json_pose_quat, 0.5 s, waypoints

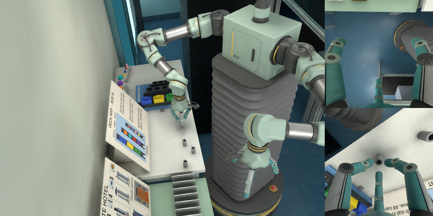R 357 -159 68, -1 0 -100, 100 -2 -1, 29, tips 0 -22 147, 19 11 146, -19 11 147. L 455 383 270, 0 0 -100, 0 -100 0, 142, tips 0 82 147, 71 -41 147, -71 -41 147. Base. Camera 962 723 1136, -36 -64 -67, -81 57 -11
{"right": {"position": [0.357, -0.159, 0.068], "rotation": [0.001, -0.713, -0.701, 0.004], "gripper": 0.029, "thumb": [0.000, -0.022, 0.147], "index": [0.019, 0.011, 0.146], "middle": [-0.019, 0.011, 0.147]}, "left": {"position": [0.455, 0.383, 0.270], "rotation": [0.001, 1.000, 0.000, -0.001], "gripper": 0.142, "thumb": [0.000, 0.082, 0.147], "index": [0.071, -0.041, 0.147], "middle": [-0.071, -0.041, 0.147]}, "base": [0.000, 0.000, 0.000]}

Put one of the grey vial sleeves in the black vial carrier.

{"right": {"position": [0.357, -0.160, 0.039], "rotation": [-0.001, -0.710, -0.705, -0.001], "gripper": 0.028, "index": [0.020, 0.012, 0.146]}}
